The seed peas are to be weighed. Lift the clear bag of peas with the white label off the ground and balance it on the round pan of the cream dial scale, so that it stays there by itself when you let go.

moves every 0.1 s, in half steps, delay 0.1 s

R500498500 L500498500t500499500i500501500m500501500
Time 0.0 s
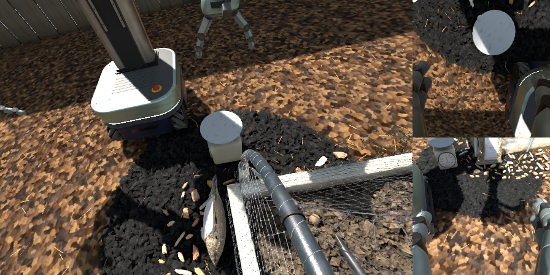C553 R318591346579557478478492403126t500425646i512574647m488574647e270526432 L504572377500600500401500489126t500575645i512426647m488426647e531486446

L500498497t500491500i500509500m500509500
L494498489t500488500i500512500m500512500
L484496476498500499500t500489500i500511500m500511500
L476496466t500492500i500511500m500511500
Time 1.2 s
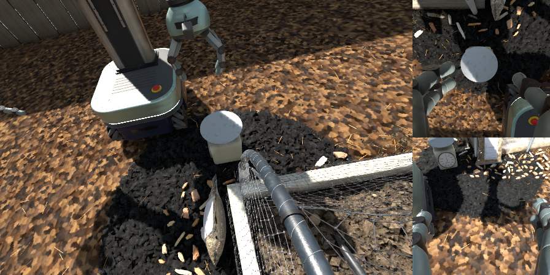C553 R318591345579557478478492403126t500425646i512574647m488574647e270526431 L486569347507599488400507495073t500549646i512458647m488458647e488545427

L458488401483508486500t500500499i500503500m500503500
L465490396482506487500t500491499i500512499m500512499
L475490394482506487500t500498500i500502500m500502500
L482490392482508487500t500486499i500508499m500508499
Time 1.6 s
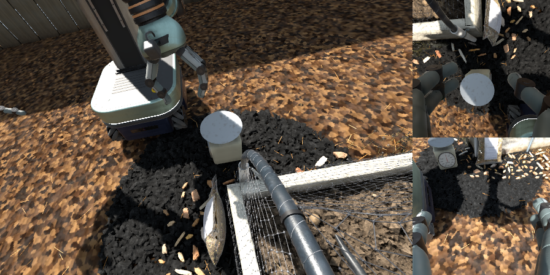C553 R317591345579557478478492403126t500425646i512574647m488574647e270526431 L478567325515596477401516499059t500541645i512465647m488465647e465548411

L492490393482508487500t500501500i500495500m500495500
L500490392481508489500t500502500
L509490392482506490500t500505500
L514490398485506490500
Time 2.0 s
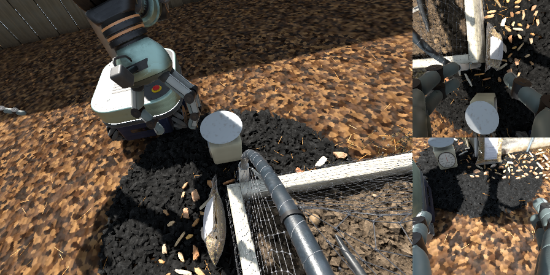C553 R317591345579557478478492403126t500425646i512574647m488574647e270526431 L476565302522591465403524503059t500539645i512463646m488463646e456543397

L514492410490504494500
L517494425493502496500
L515496449
L510496469
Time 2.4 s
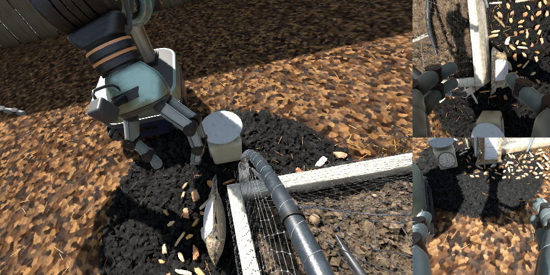C553 R317591345579557478478492403126t500425646i512574647m488574647e270525431 L479564284525588459404529504062t500540645i512461646m488461646e456533385

hold
L504498498
hold
hold
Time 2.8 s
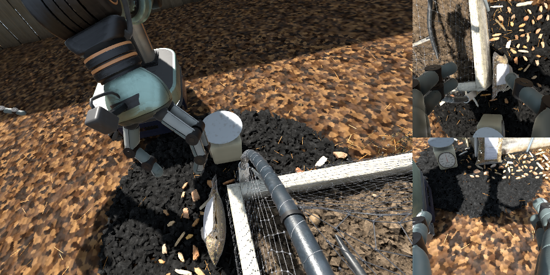C553 R317591345579557478478492403126t500425646i512574647m488574647e270525431 L480563281525588459404529503062t500540645i512461646m488461646e457530382

L502498501
hold
L502496501
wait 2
L502498501
R500500503 L502500501
R500508503e500510500 L502508501e500510500
R502518501e500522500 L502518501e500520500
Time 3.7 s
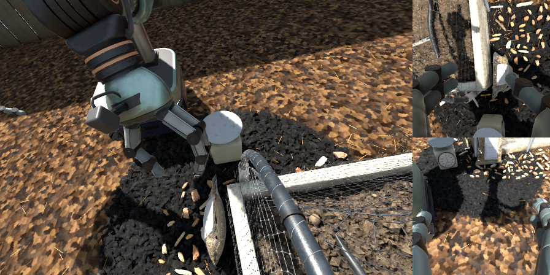C553 R317591346579557478478492403126t500425646i512574647m488574647e270526432 L480563281525588459404529503062t500540645i512461646m488461646e457530382

R500528500e500532500 L502530501e500532500
R500536500e501540498 L500536500e500538500
R502546501e504548498 L500546503e500544500
R502552501e508554499 L500552503e499546502
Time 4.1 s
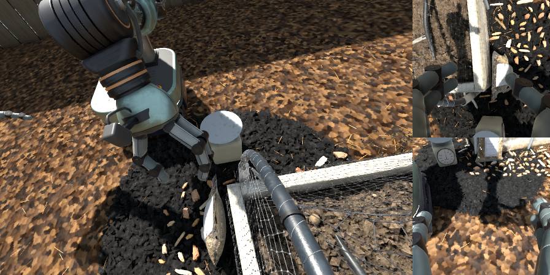C553 R317599346579557478478492403126t500425646i512574647m488574647e270532432 L480571281525588459404529503062t500540645i512461646m488461646e457536382

R502550501e507552498 L502552501e500546500
R500544500e504548498 L500546500e500544500
R500540500e501544498 L500540500e500542500
R500538500e500542500 L500538500e500542500
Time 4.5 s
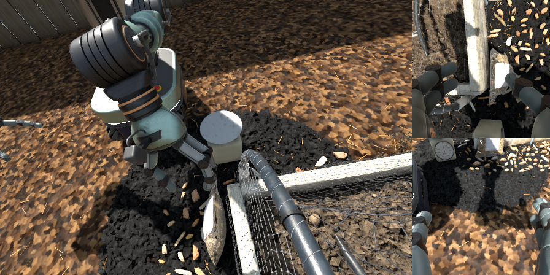C553 R317609346579557478478492403126t500425646i512574647m488574647e272542431 L480582281525588459404529503062t500540645i512461646m488461646e457546383

R500538500e500542500 L502538501e501542498
R500542503e501544498 L502542501e500542500
R502540501e500544500 L502542501e500542500
R500542500e500546500 L500542500e500544500
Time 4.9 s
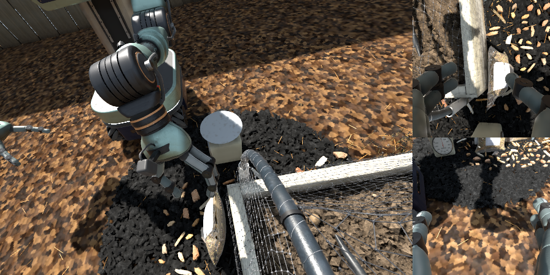C553 R317618346579557478478492403126t500425646i512574647m488574647e272551431 L480591281525588459404529503062t500540645i512461646m488461646e457555383

R500542500e500546500 L500542500e500546500
R500544500e500546500 L500544503e500546500
R502544501e500546500 L500544503e500546500
R502542501e500544500 L502542501e500544500
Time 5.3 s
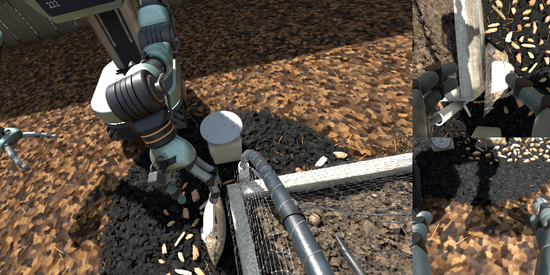C553 R317628346579557478478492403126t500425646i512574647m488574647e272561431 L480600281525588459404529503062t500540645i512461646m488461646e457564383

R500540500e500544500 L500540500e500542500
R500542500e501544498 L500542500e500542500
R500540500e500542500 L500540500e500542500
R500540500e500544500 L502542501e500542500
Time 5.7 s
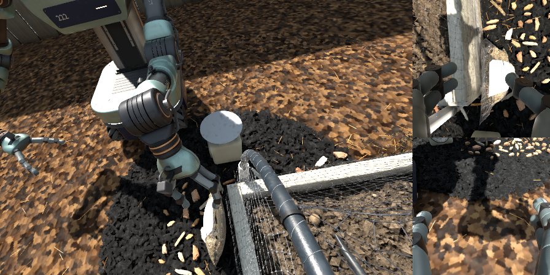C553 R318637346579557478478492403126t500425646i512574647m488574647e272570431 L480609281525588459404529503062t500540645i512461646m488461646e457574383

R499540502e500544500 L502542501e500544500
R502542501e500546500 L502544501e500544500
R502540501e499542502 L500540500e500544500
R500532500e494536500 L500532500e500542497
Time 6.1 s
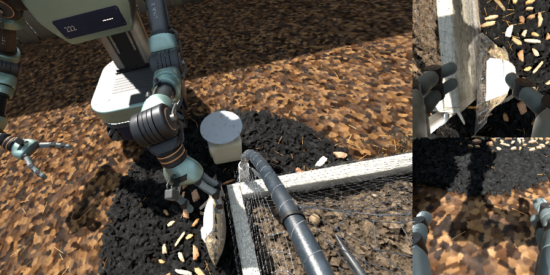C553 R318646346579557478478492403126t500425646i512574647m488574647e271579431 L480618281525588459404529503062t500540645i512461646m488461646e457583383

R499524502e492528501 L499524502e500536497
R500514500e497518500 L499514502e500520500
hold
hold
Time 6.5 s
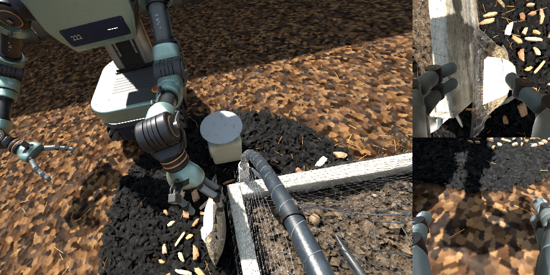C553 R317651346579557478478492403126t500425646i512574647m488574647e270585432 L480623281525588459404529503062t500540645i512461646m488461646e457590382

L502500501
hold
hold
L502508501
L502518501
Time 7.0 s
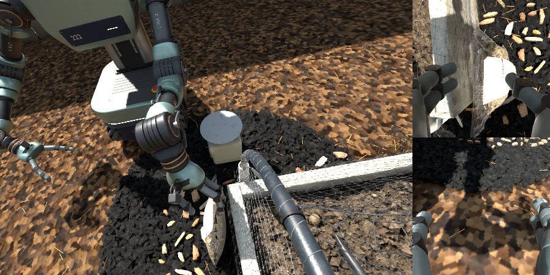C553 R317651346579557478478492403126t500425646i512574647m488574647e270586431 L480623281525588459404529503062t500540645i512461646m488461646e457590382

L503536503
L503546503499500502500
L502552504
L500550503
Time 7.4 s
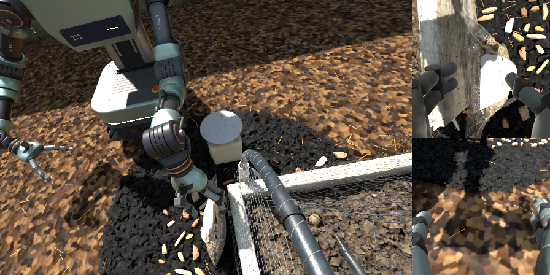C553 R317651345579557478478492403126t500425646i512574647m488574647e270586431 L481631282524588458404528503062t500540645i512461646m488461646e458591384

L502548501
L500546500
L500544500
L499546502
